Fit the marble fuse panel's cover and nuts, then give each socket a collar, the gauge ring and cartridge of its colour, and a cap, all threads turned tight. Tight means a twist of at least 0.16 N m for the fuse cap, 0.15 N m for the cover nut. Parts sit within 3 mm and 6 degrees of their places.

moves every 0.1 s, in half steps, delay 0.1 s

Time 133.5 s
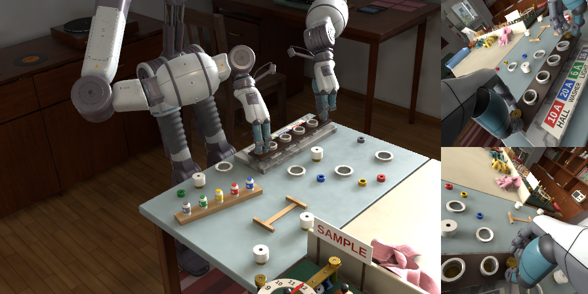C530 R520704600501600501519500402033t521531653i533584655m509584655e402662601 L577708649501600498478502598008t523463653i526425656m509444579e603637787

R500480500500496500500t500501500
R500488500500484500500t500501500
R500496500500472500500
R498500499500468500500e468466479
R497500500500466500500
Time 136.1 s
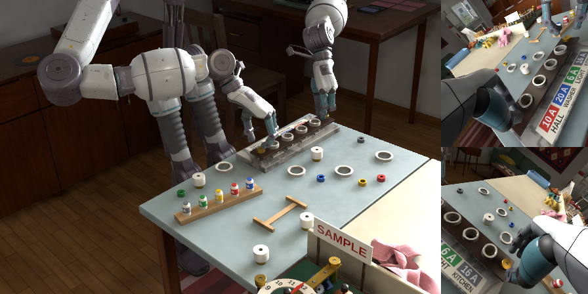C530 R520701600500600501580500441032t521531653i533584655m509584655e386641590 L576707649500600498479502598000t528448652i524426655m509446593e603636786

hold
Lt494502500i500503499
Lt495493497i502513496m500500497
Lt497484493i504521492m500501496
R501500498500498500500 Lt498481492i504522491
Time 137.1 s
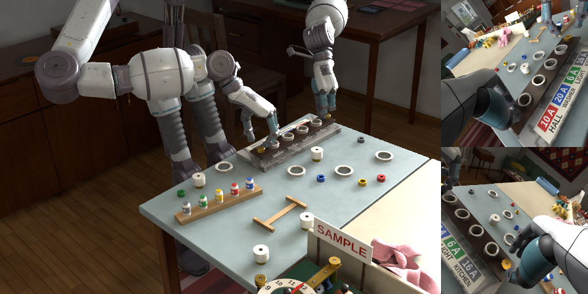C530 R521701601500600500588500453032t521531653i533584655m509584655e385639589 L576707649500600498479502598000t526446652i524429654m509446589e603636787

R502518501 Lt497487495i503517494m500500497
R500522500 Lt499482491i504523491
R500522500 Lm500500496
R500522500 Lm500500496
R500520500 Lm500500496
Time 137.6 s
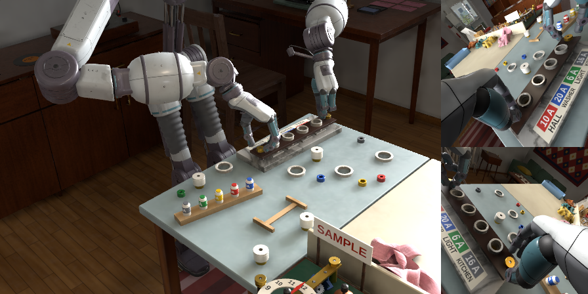C530 R521706602499600500590500457032t521531653i533584655m509584655e384639589 L577708650500600498479502598000t526445651i526431654m509446588e603636787

R501514498 Lt498483493m500500496
Lm500500496
Lm500500496
R500500503 Lm500500496
Lm500499497
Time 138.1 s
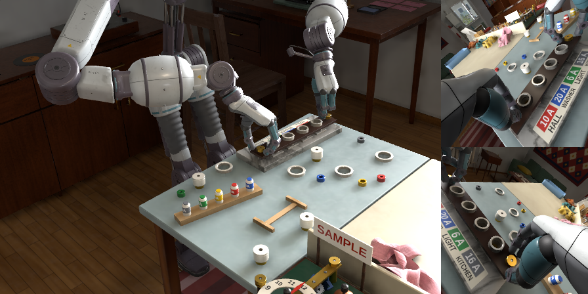C530 R521708601500600500590500457032t521531653i533584655m509584655e384640590 L577708649500600498479502598000t526445651i526431654m509446581e603636787

hold
R502500501t500504500i500496500m500497500 Lm500499499
R503502505t500505500i500494500m500495500
R502502507t500505500i500494500m500495500
R501502506t500505500i500494500m500495500
Rt500504500i500494500m500495500
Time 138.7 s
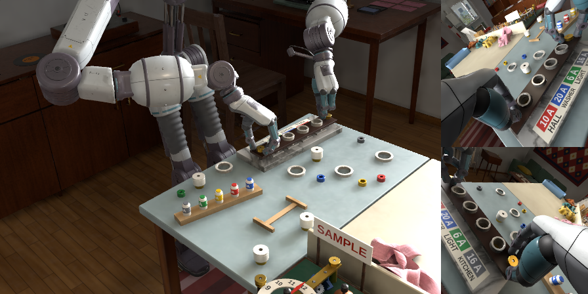C530 R521708603500600500590500457023t522535653i533579655m509580655e385641590 L577708650500600499479502598000t526445651i526431654m509444579e603636787

Rt500504500i500499500m500495500
Rt500499500i500500499m500495500
Rt500501500i500497499m500499500
Rt501510497i499491498m500497498
Rt501518495i498488497m500494496
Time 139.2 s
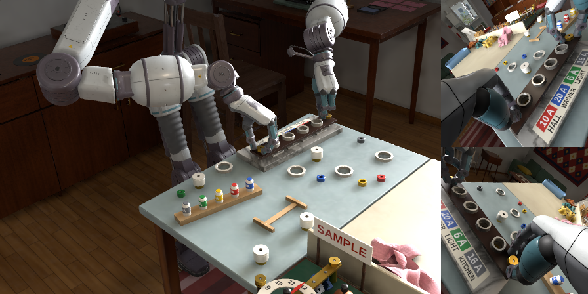C530 R521708603500600500590500457019t521537654i534577655m509575655e385641590 L577708650500600499479502598000t526445651i526431654m509444579e603636787

Rt502519494m500493496
Ri498489496
R501500498500506500500t502518494m499493497
R501500498500518500500t502519494i498488496
R500500500500526500500t503520494m499492497
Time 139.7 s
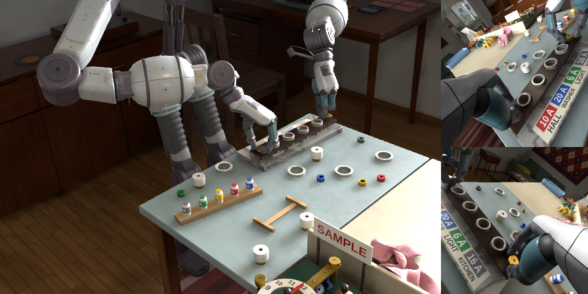C530 R521708603500600500589500454015t521539653i534575655m509574654e385642590 L577708650500600499479502598000t526445651i526431654m509444579e603636787

R500500500500528500500t504523493i498487496m500491496e512522510
R500500500499530502500t505525492i497486496m500490496
R500500500499530502500t506525492
R500500500500530500500t507525492
R500500500500530500500
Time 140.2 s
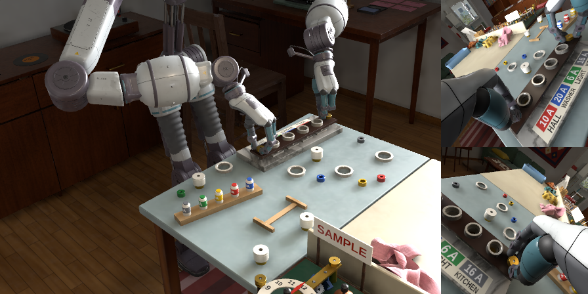C530 R521708603500600500574500432014t517539653i534573655m510575654e388648594 L577708650500600498479502598000t526445651i526431654m509444579e603636787

R500500500499530502500t510525492i497488495m499488495
R502500501499530502500
R502500501499530502500t512525492i497487495m499490495e528526513
R503500503499530502500
R504500501499530502500 Lt498488495i502514494
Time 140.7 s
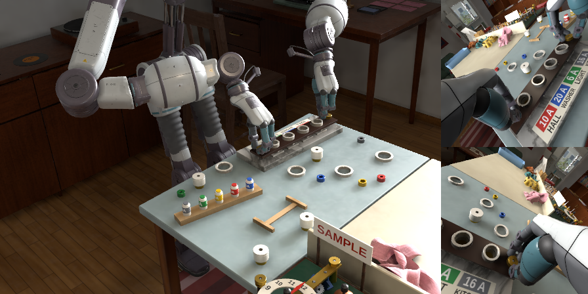C530 R521708603500600500553500415013t516540653i534574655m509572653e393656598 L577708650500600499479502598000t526445651i526431654m509444579e603636787

R504500501499530502500 Lt497493498i500509497m500499499
R502500501500524500500t514525492m499492497
hold
R500500500499504502500 Lt496505501i499496501m500502511
Lt497503500i500499500m500502515
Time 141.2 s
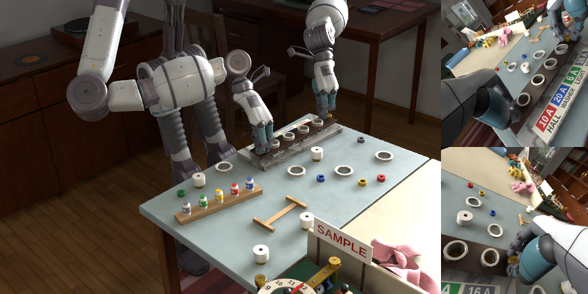C530 R521708603500600500536500407013t521540653i534573655m508573654e398661602 L577708650500600498479502598000t525446652i524430654m509444578e603636787

Lt498493497i502509497m500501511
R501500498t505514496i498492498m500495498 L502494501t500483493i503519493m500499500
R501498498t500501500i500499500m500499500 L503476500t501479491i504521491m500500496
R501494498t500499500i500501500m500501500 L505460497500498500500m500500496
R501490498 L505450494500494500500t501481492m500500496
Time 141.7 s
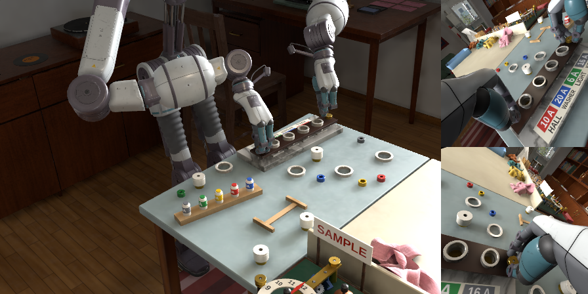C530 R521708603500600499536500407015t521538653i535574655m508574654e399662602 L578705650501600498478502598000t523446651i525432654m509445587e603636787

R503482500500496500500t500500499i500501499m500501499 L506448489500488500500i502519492m500500496
R504478498500488500500i500501500m500501500 L508454491502486501500m500500496
R503486497t500496500i500506500m500505500 L505476494t501481492m500500496
Rt500493500i499509500m500509501 Lm500500496
Rt500490501i499511500m500512501 L500502500m500499497
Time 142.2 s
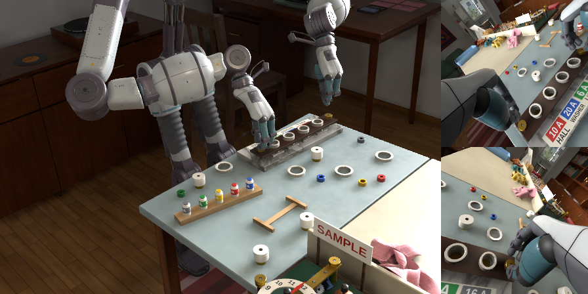C530 R522704602500600499540500409021t521536653i534578655m508577654e399660600 L579694648500600499471501596000t523446651i525432654m509445581e605633785

R502500501500498500500i500509500 Lt501485494i503515494m500499497
Rt501496500i500505500m500506500 Lt500492497i502508497m500499497
Lt499500499i501501500m500499497
Lt499504500i500497501m500499499
Rt500498501i500503501m500499499 Lm500501503
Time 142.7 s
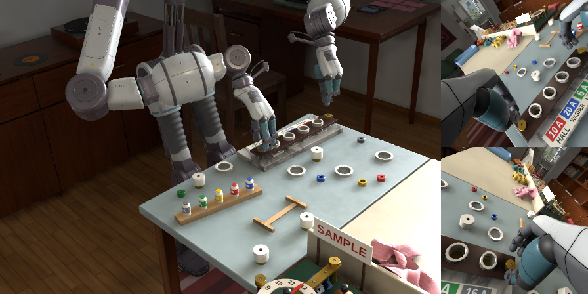C530 R522704603500600499541500409040t522528653i534588655m509588654e399660600 L579694648500600499471501596000t523447651i525431654m509444577e605634785

Rt499489502i497514502m499488493 Lt499502500m500501505
Rt500475502i495524502m499474473 Lm500502506
Rt500467499i493534498m500468451 Lt499499501m500501505
Rt501472498i493527497m500479450 Li500501500
Rt500480497i496516497m500494470 Li499501500
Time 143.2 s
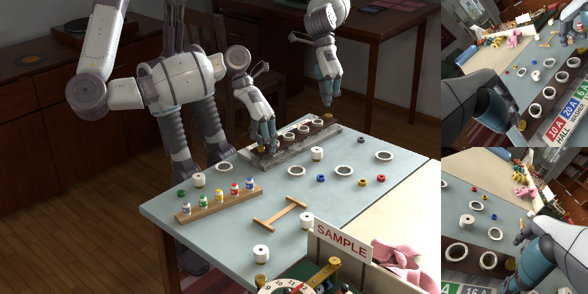C530 R522704603500600499541500409067t521500655i528618656m507557617e399660600 L579695648500600499471501596000t521450652i525429655m509446584e605634785

Ri495507498m501498489 Lt500499500m500500501
Rm501500495
Rt500502501i497500500
R504490498t500508502i499497501 L500502500500492500500t500501500m500500501
R511476493t500511501i499494501m500500499 L502506501500478500500t500509501i499494500m500500503
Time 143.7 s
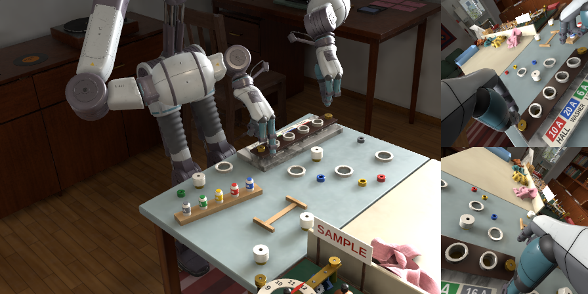C530 R522704603500600499541500409084t521487652i522628653m509555594e399660600 L579695648500600499470501595000t521449652i524429655m509446585e605634785

R520474488500490500500t500511500i499491501 L503508503500468500500t500517501i498488500m499500507
R529482483500478500500t500510500i499490501 L504508501500466500500t500518501i498487500m499500507
R532494480500468500500i500490500 L503510503501468498500i499491500m500501504
R532498480501464498500t500503498i500490500 L503510503501468498500m500500502
R531500481501462498500t500505500i500489500 L502510501501466498500
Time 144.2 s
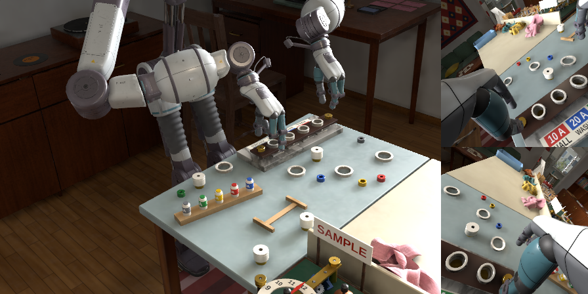C530 R529700599499600499557500418061t521502654i521614655m509555593e401656596 L580697648500600499444501583016t521467654i523416655m509446592e601640783

R531500481501462498500t500508500i500490496e496466473 L502510501501466498500e489526476
R531500481501462498500t500509498i501489490 L503510503503466500500
R530500478501462498500t501510492i501494492 L504510501503466500500
R532502480501462498500t501510487i501496492 L503510503501468498500
R531502481501462498500t500504494i501498495 L503508503501468498500
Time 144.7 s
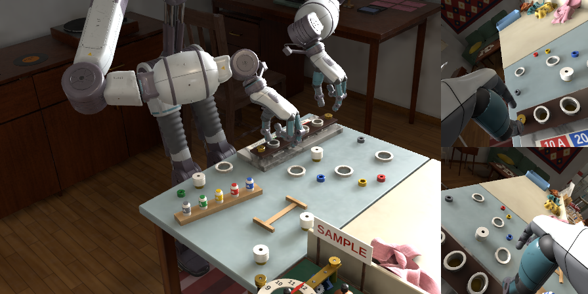C530 R537700594499600499582500442041t522515649i522598646m509554593e401649590 L581699649500600500421500561017t521468654i523416655m508446593e598648777

R531506481500462497500t500500498 L503510503500466500500
R531512481501462498500t501501497i500501500 L503512503502466501500
R527518483501462498500t499502496i500500499 L502514501503476500500
R523522485501462498500t500502497 L501516498
R517530488501462498500t500500498i500499499 L498522499501498498500
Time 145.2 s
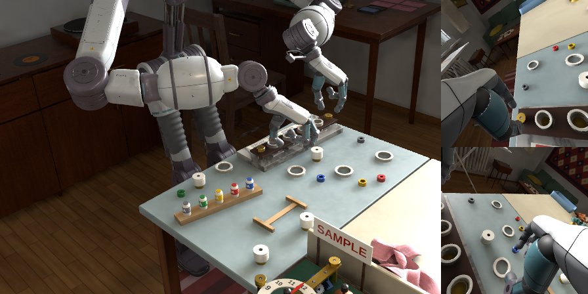C530 R545703589500600499597500474036t522520641i523597642m509554593e405643585 L582702650500600500408500539017t521468654i523416655m508446593e593655771

R512532492501462498500t501500499 L500522500
R507536495501466498500 L500522500e500500503
R503538497500472500500 L500520500
R500536500500482500500 L500516500
R500530500e506502499
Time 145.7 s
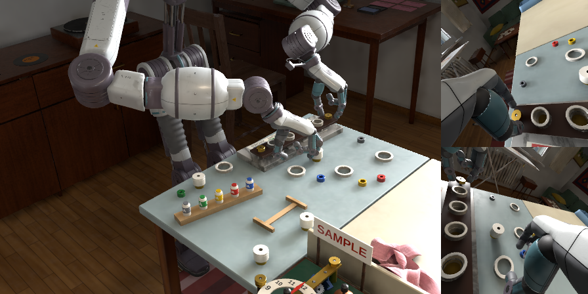C530 R547712587500600499600500505035t523520640i523596641m509554593e409640583 L582708649500600500408500539017t521468654i523416655m508446593e592657771

R500518500
hold
hold
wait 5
Lt500496500i500501501
Lt500493500i500504501
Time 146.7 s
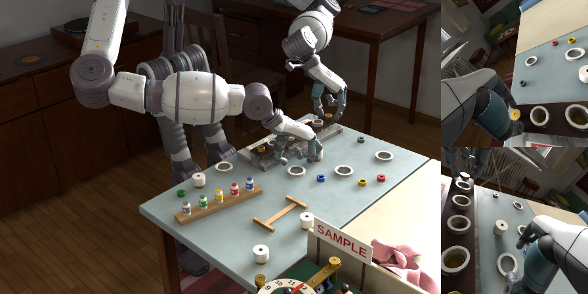C530 R547715587501600500600499506035t523520640i523596641m509554593e410641583 L582708650500600500408500539017t521468654i523416655m508446593e592657771

L500500500t500493500i500505500
Lt500499500i501507500
R500500500 Li501508499
Lt500500499i501507500
Lt500496499i500503499
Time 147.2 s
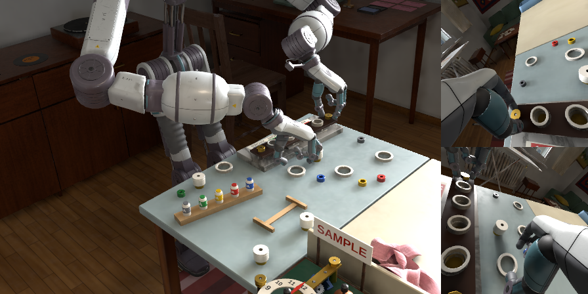C530 R547715587501600500600499506035t523520640i523596641m509554593e410641583 L582708649500600500408500539011t521465654i523422655m508446593e592657771

Lt501486497i501511497m500500498
Lt502477493i503519493m500501496
Lt503472491i504524491
Lm500500496
Li504524491m500500496
Lm500500496
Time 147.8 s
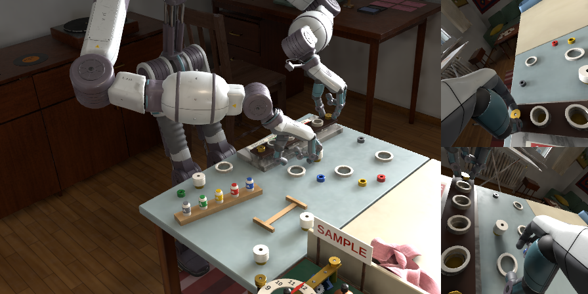C530 R547715587501600500600499506035t523520640i523596641m509554593e409641583 L582708650500600500408500539007t520463653i524423655m509446589e592657771

Lm500500496
hold
Lm500500496
hold
Lt505474492m500500496
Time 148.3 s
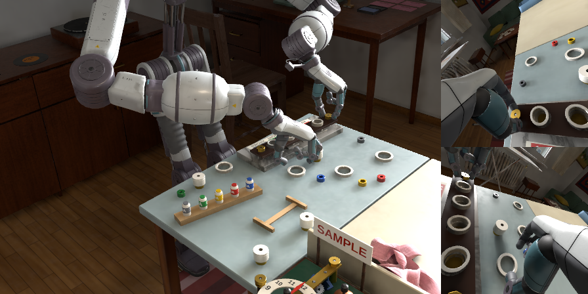C530 R547715587501600500600499506035t523520640i523596641m509554593e409641583 L582708650500600500408500539008t520463653i524423655m509446583e592657771

hold
hold
L502500501500502500500m500498499
L500500500500514500500
L500500500500526500500
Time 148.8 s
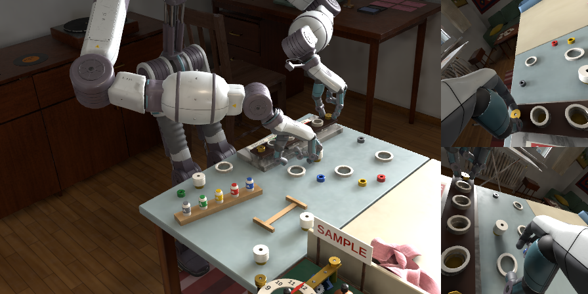C530 R547715587501600500600499506035t523520640i523596641m509554593e409641583 L582708650500600500408500539008t521463653i524424655m509446579e592657772

R500500500 L500500500499532502500
L500500500499534502500
L500500500499534502500
L500500500499532502500e520466524
L500500500499532502500
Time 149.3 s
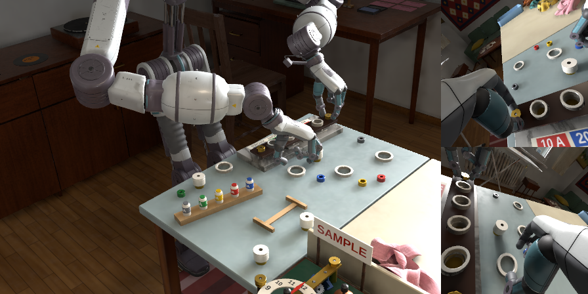C530 R547715587501600500600499506035t523520640i523596641m509554593e409641583 L582708650500600500423500563008t524462653i524424655m509444579e595651778

L501500498500532500500t499475491
L498500499499534502500
L500500500499534502500
L500500500499534502500t496476492
L500500500499532502500
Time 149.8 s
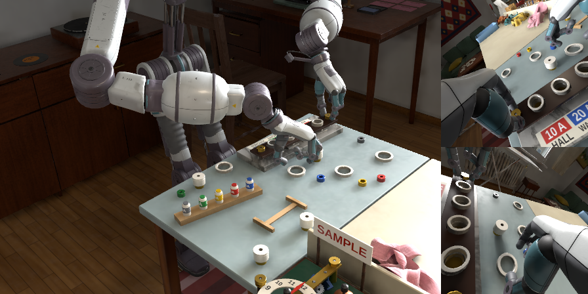C530 R547715587501600500600499506035t523520640i523596641m509554593e409641583 L582708649501600500445500583007t527461653i523423655m509444579e600643783

L500500500499524502500
L500500500499516502500
L500500500500512500500t493477492i504525491
L500500500500498500500
hold
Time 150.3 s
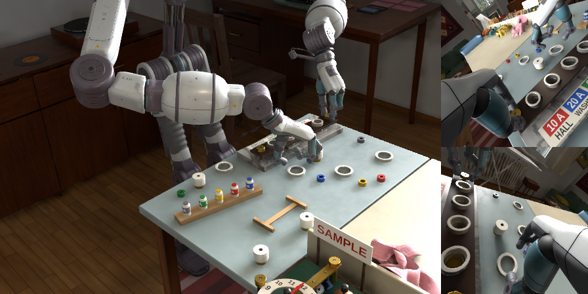C530 R547715587501600500600499506035t523520640i523596641m509554593e409641583 L582708649501600500462501592007t527461653i523423655m509444579e602638786

hold
hold
hold
L500500500500514500500t493477492
L500500500500528500500
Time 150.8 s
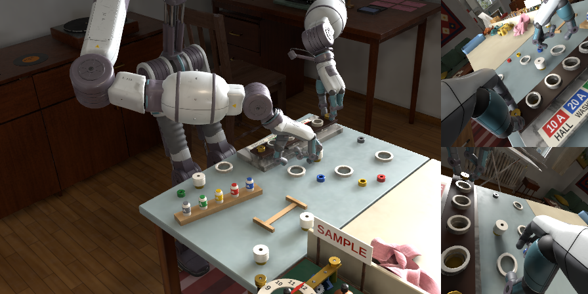C530 R547715587501600500600499506035t523520640i523596641m509554593e409641583 L582708649500600500460501591007t526461653i523423655m509444579e601639786

L500500500500534500500
L500500500500534500500
L500500500499534502500t492477492i505526490
L500500500500536503500
L503500500502536501500
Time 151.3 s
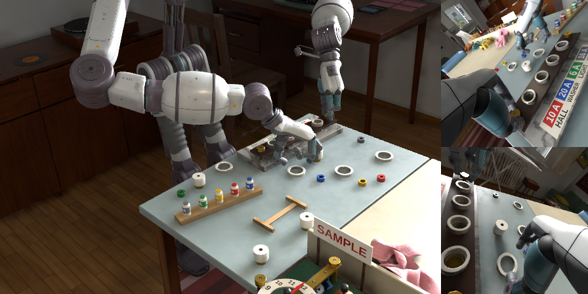C530 R547715587501600500600499506035t523520640i523596641m509554593e409641583 L581708649500600499488501599007t525461653i524424655m509444579e604633786

L508500499500532500500
L510500500500518500500
hold
L511500499500502500500
hold
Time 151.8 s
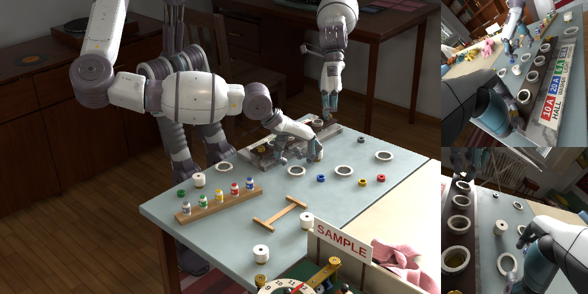C530 R547715587501600500600499506035t523520640i523596641m509554593e409641583 L580708649500600500506500600006t525461653i526425654m509444579e607629785

hold
L510498500t495483495i502518494
L510496500t498494498i501506498
L511490499t500501500i500499500e506486499
L511484499
L515474491500498500500t499501500
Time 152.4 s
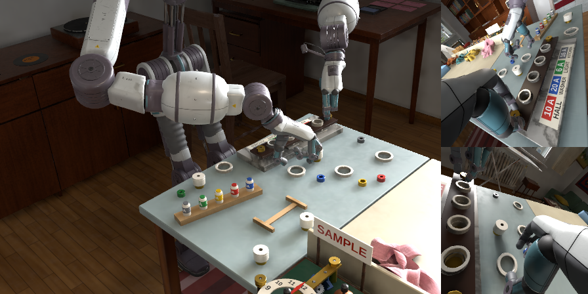C530 R547715587501600500600499506035t523520640i523596641m509554593e409641583 L581707649500600499506501600009t526463653i526423655m509444579e607628785

L515476481502494501500i500499500
L530476460501488498500t498504500i498495500m500501506
L541478446501484498500t497508500i497491500m500500507
L540490445500484500500t497509500i497490500m500500507
L532502457500486500500m500499505
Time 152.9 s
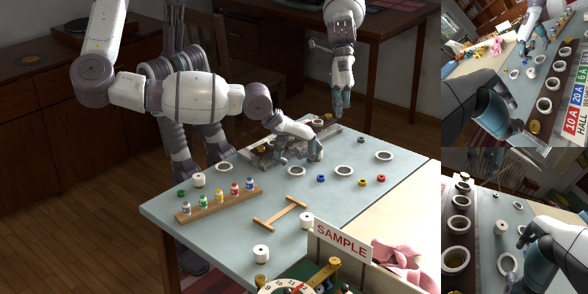C530 R547715587501600500600499506035t523520640i523596641m509554593e410641583 L589701640500600500497500600016t523468653i523418655m509445585e609627779

L520510475t499503500i499496500
L508512491t499501500m500500503
L501510498m500500503
hold
Lm500500502
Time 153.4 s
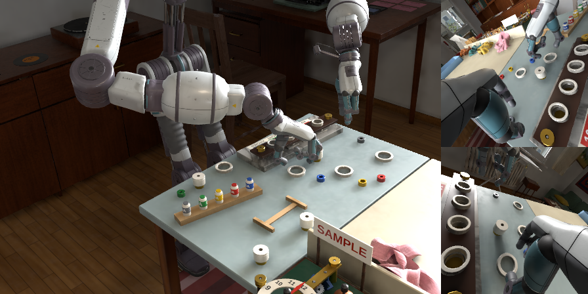C530 R547715587501600500600499506035t523520640i523596641m509554593e410641583 L593703635500600500493500600024t522472653i522412655m509444590e608630774

hold
R500502500 Lm500501502
R500514500
R499528502
R499534502500498500500
R498528499
R501520498
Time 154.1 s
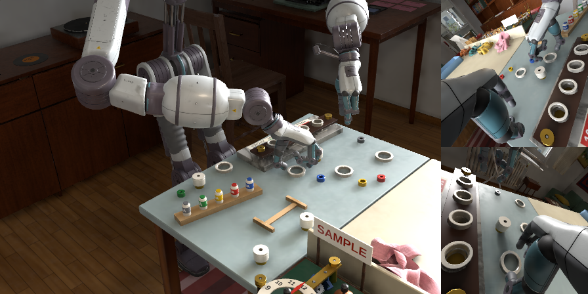C530 R547720588500600500600500507035t523520640i523596641m509554593e410642584 L592703635500600500493500600023t522472653i522412655m509445592e608630774

R500514500
hold
hold
hold
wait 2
Lt500504501i500494501
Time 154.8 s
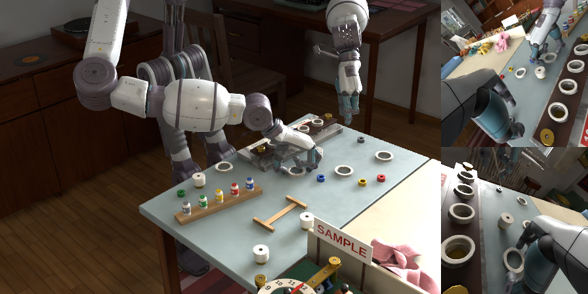C530 R547723587501600500600499507035t523520640i523596641m509554593e410644585 L592703635500600500493500600023t522472653i522412655m509445592e608630774

Rt500499501 Lt500517502i499480502
Lt500530501i499469500
Ri500501500 Lt500534498i500470498
Lt500526497i500478496
Lt500515497
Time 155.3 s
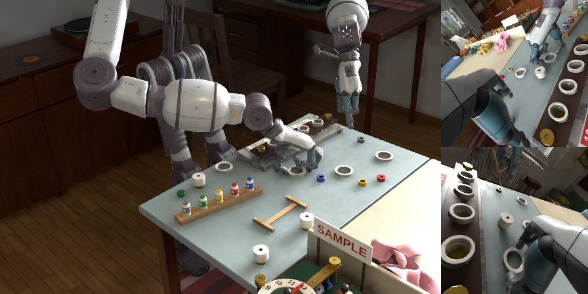C530 R547723588500600500600500507035t523520640i523596641m509554593e410644585 L592703635500600500493500600071t521504654i521379655m509445593e608630774

Ri500499500
Ri500499500 Li500498500
R501504498t501501497i501498497 Lt500498501i500508502
R500508500t501505493i501495493 Lt500494501i500512502
R500510500i501495494 Lt500491501i500511501
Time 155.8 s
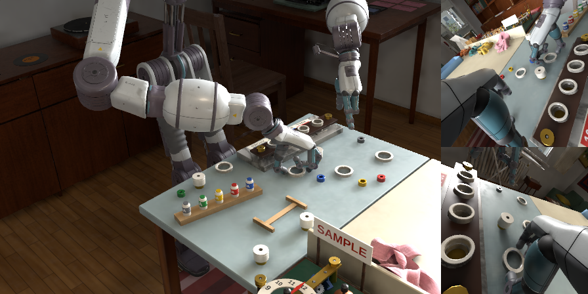C530 R547724587500600500600500507034t523520639i524595640m509554593e411644585 L592703635500600500493500600081t521513652i521377655m509445593e608630774

Rt501504496i501496497 Lt500489501i500505499
Rt500500503i500499502m500500499 L501498498t500489501i500503498
R500500500t499501503i500496501m500500496 L506488492i500505499
Rt499503502i500495500 L516480480500498500500t500496498i500508499
Rm500500496 L532492457500490500500t500494499i500510496e506500461
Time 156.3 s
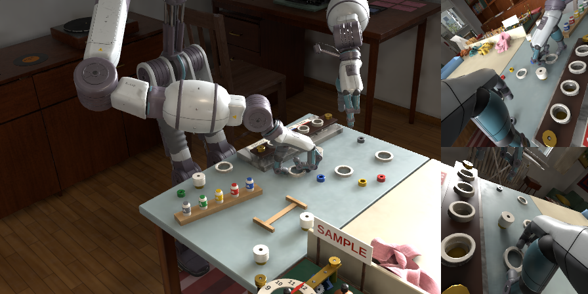C530 R547724587501600500600499507031t524523637i524593637m509555591e411644585 L594701634500600500492500600061t522498654i521389655m509445593e608630773

Rt501505499i501495498m500500496 L550514435500482500500t500491500i501511491e501514439
R501498498m500500496 L559528421500476500500t500491499i500506494e492526427
R501492498m500500496 L562530417500472500500t500490493i501504492
R500482500m500500496 L561532418498472499500t502490488
R499470502500502500500 L559532424500474497500t501496498i501504497m500500499
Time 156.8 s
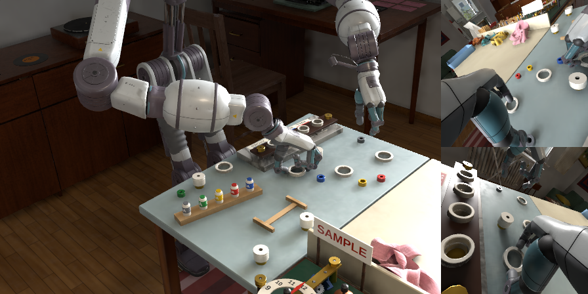C530 R547723587501600500600499507030t524523637i524592637m509555585e411644585 L607706616499600501473499596040t522485650i522403645m509445593e608634758

R499450504500508500500i500496499m500500496 L550532438500480497500t499504504i500500498m500500501
R499436514500514500500 L538532451497486497500t500500499
R496440543502520501500m500500497 L523530472497492497500t500497495i500499500m500500501
R496450572502524501500m500501498 L509522489t500493494i500503501m500500498e496506486
R494468590500524500500 L501512498t500499495i500500499m500500499
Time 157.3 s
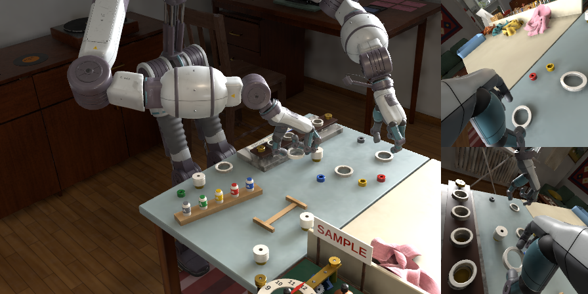C530 R547710593500600500600500495030t524523637i524592636m509555580e408642584 L617714603499600500461500592036t523481645i523403643m509445593e603640742

R493482595500524500500 L502504501t499500500i500502499
R492492592500524500500 Lt500499501i501503499m500500498
R494496583500522500500e511540527 Lt500501499i500499500m500500501
R497504564500514500500 Lt501501497
R496512543499506502500
